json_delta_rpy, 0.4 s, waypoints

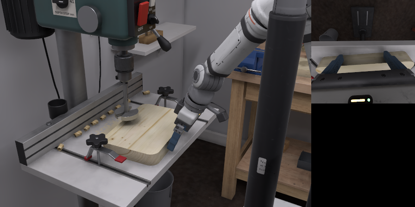R 215 468 27, -2 36 -93, -100 -9 -1, 110. Camera -622 46 603, 77 46 -44, 51 -86 -1

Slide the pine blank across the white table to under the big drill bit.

{"arm": {"position": {"x": -8.4, "y": 53.2, "z": 0.0}, "rotation": {"roll": 0.3, "pitch": 0.1, "yaw": 0.0}}}
